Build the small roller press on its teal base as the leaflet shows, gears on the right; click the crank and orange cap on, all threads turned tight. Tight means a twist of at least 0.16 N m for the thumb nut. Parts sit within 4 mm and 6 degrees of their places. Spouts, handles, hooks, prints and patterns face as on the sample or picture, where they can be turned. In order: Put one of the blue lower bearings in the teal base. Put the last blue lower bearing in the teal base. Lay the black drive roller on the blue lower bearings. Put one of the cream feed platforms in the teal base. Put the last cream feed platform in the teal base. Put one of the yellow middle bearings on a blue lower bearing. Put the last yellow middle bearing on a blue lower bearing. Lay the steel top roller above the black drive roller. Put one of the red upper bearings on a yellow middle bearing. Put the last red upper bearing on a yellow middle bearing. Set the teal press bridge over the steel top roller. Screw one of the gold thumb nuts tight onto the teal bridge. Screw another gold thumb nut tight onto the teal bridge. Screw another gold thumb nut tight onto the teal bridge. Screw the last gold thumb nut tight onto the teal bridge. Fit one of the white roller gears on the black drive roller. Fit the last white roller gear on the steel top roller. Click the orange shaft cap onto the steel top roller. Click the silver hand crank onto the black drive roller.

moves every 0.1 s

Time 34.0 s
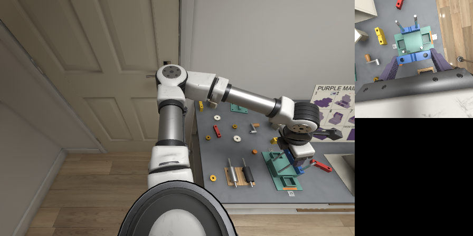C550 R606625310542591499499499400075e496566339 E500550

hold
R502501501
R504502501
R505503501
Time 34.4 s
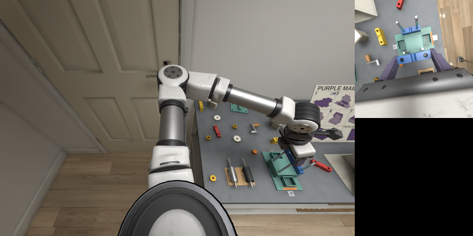C550 R607626311542591499500499400075e496566339 E500550

R505503501
R505503501501500501500
R505502501
R505502501
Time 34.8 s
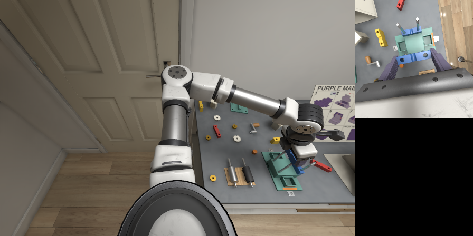C550 R609627311541591500500500400075e499566339 E500550

R504503501
R503504501
R503505500
R502506500
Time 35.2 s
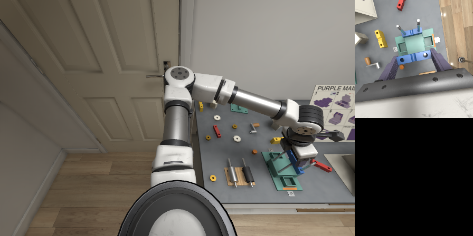C550 R611629311541591500500500400075e501567339 E500550

R500506500
R499505501499500499500
R499504501498500498500
R499505501498499498500
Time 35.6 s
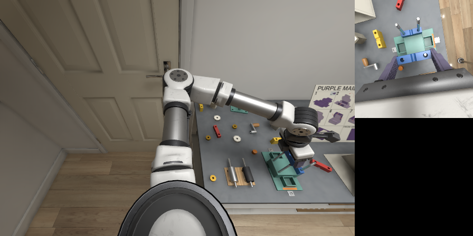C550 R610631311543590498500498400075e500569339 E500550

R499506501498499498500
R499506501498500498500
R499506502
R499506502
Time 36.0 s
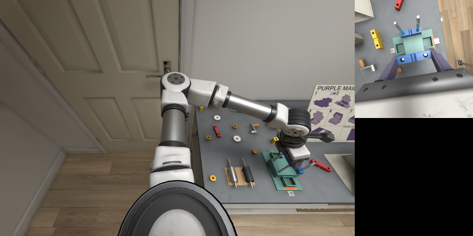C550 R610634311545589496500496400075e498572339 E500550

R499506502500500500500
R499507502
R499507502
R499506502
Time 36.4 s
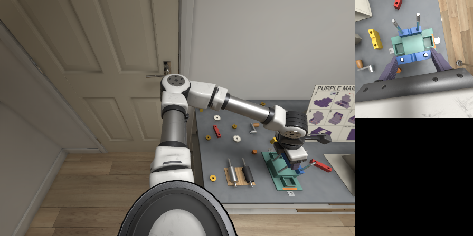C550 R610636311545589496500495400075e498574340 E500550

hold
hold
R499510502503499503500
R500519501506499505500
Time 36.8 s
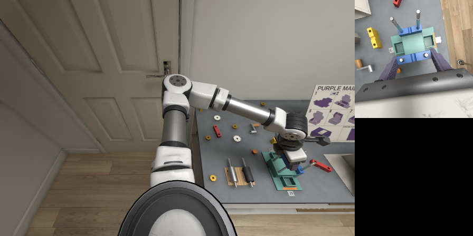C550 R610639311543590498500498400075e499574340 E500550

R500526501
R499528501
R499528501
R500526501
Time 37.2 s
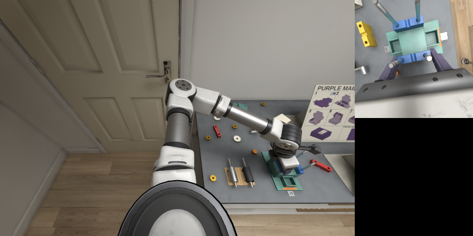C550 R610651311542591500500500400075e502578339 E500550

R500520501
R499513501
R499506501
hold
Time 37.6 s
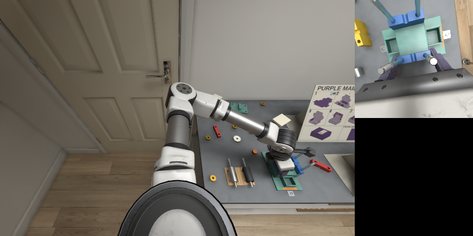C550 R610655311542591500500500400075e503582339 E500550

R500501501501500501500
hold
R500500500500500500500
hold
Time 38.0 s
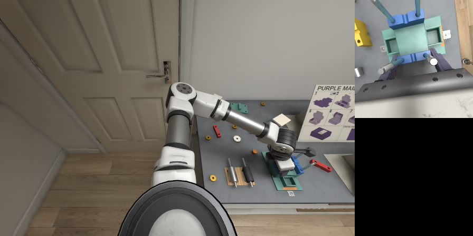C550 R610655311542591500500500400075e503582339 E500550

hold
hold
R500500500500500500513
hold
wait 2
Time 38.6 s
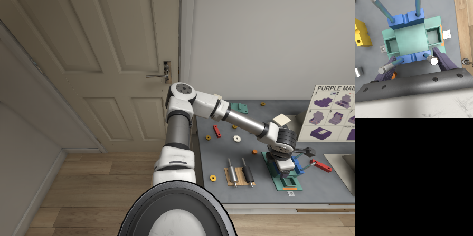C550 R610655311542591500500500400088e502582339 E500550

hold
hold
R495490500501500501500
R491479501
R490468500
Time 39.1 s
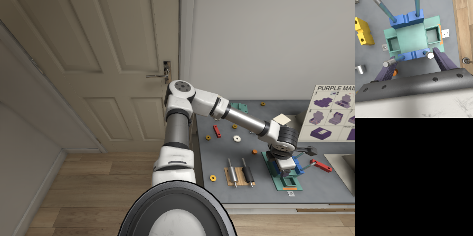C550 R609652311541591501500501400088e501579339 E500550

R492461500
R495454500
R496453499499497501464
R492467497495487503500
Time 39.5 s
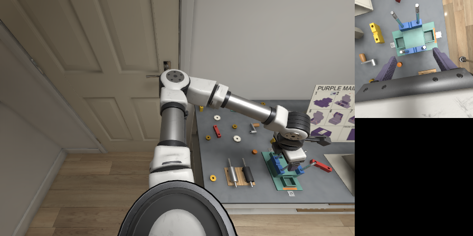C550 R606632311541591501502500400088e497569339 E500550

R485486496492476506500
R479504496489467509500
R475515494487462511500
R474520494488459511500
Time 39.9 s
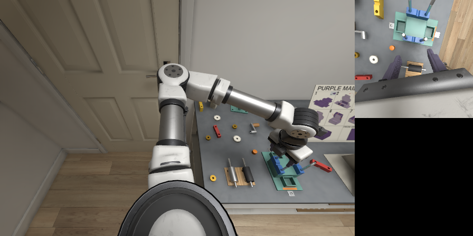C550 R599630310531595503538490408062e497565339 E500550

R474521493490458511500
R473521493491457511500
R473521493492457511500
R475519494494460510500
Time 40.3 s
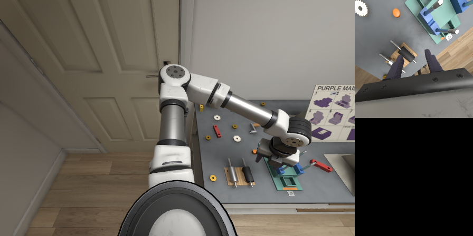C550 R586640306512599502590490457052e497566339 E500550

R478517495496464510500
R482513495497471508500
R488509496498479506500
R494505498499489503500
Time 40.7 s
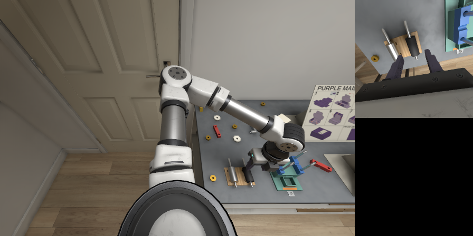C550 R579646304501600500600499496052e498567339 E500550

R498502500
hold
hold
R500508500
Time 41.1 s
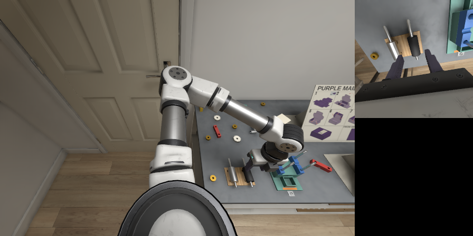C550 R578647304499600499600501502052e498567339 E500550

R500517499
R500524499500501499500
R501525499
R500524500
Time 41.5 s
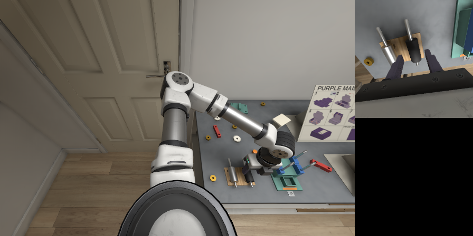C550 R578657304500600499600500501052e499572339 E500550

R500523500501500500500
R500521500
R500518500
R500510500
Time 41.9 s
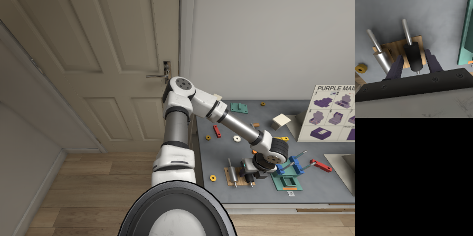C550 R578665304500600500600500501052e501577339 E500550

R500503500
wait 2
R500500500500500500460
R500500500500500500460
R500500500500500500460
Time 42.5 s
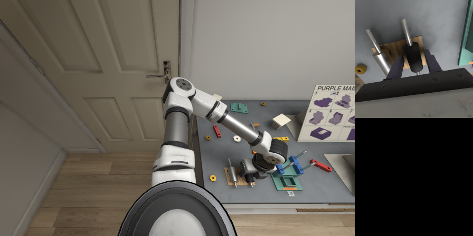C550 R578665304500600500600500501050e501577339 E500550

R500500500500500500460
R500500500500500500468
hold
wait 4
R500488500
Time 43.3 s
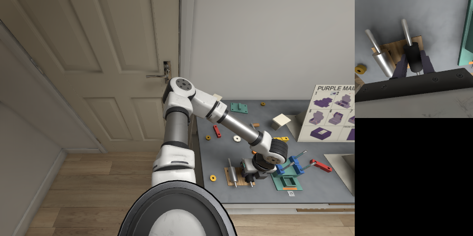C550 R578665304500600500600500501031e501577339 E500550

R500475500500501500500
R503463501500504500500
R505455500500510500500
R512449502500522500500
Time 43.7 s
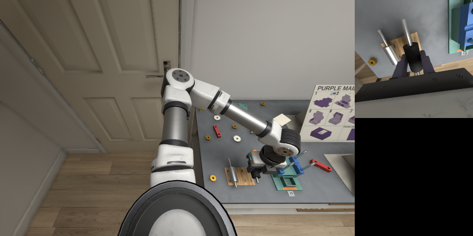C550 R580649304500600500600500490031e500569339 E500550

R518447503500533500500
R525450504499541500500
R529456504499544500500
R533468505500542500500
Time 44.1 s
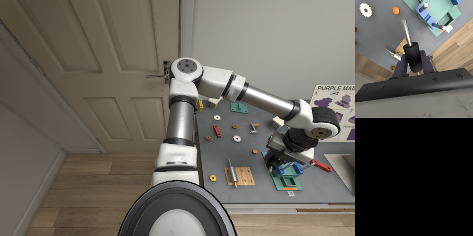C550 R590629306500600499577500436031e505560338 E500550

R536480506500538499500
R536491506500533499500
R535497506500529499500
R539499507501531499500
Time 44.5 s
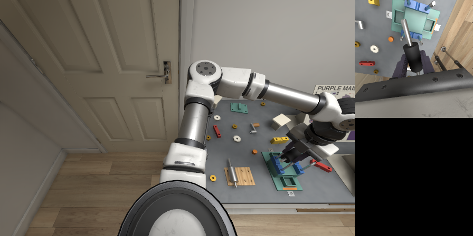C550 R606626308500600499539499408031e518561336 E500550

R543499508501534500500
R538499507500530500500
R528499505500522499500
R514499503500512499500
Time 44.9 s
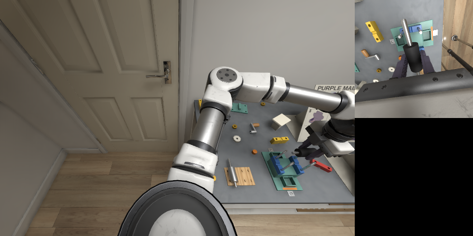C550 R619626311499600499503499400031e532564332 E500550

R505499501
hold
hold
R499508500
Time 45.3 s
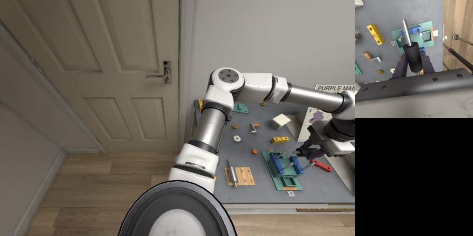C550 R620626311500600499500499400031e533564332 E500550

R498517500501500499500
R498526500
R499531501
R500534500
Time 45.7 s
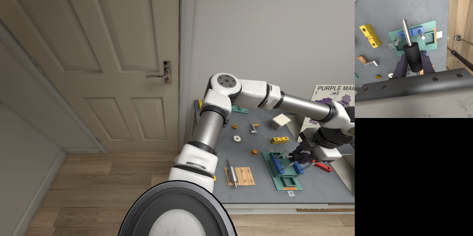C550 R620638311501600500500500400031e532569333 E500550

R500533500
R500528500
R500520500
R500513500
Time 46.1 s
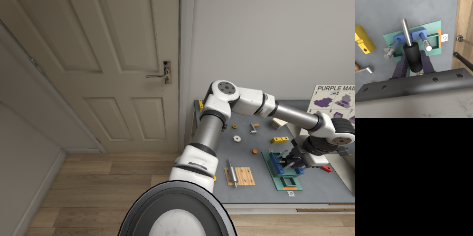C550 R620649311501600500500500400031e533575333 E500550

R500508500
R500504500
hold
hold
R500502500
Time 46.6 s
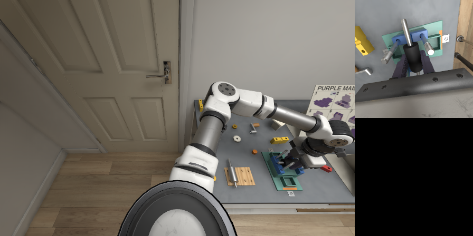C550 R620651311501600500500500400031e533577333 E500550

R500506500
R499508500
R500506500
R500503500
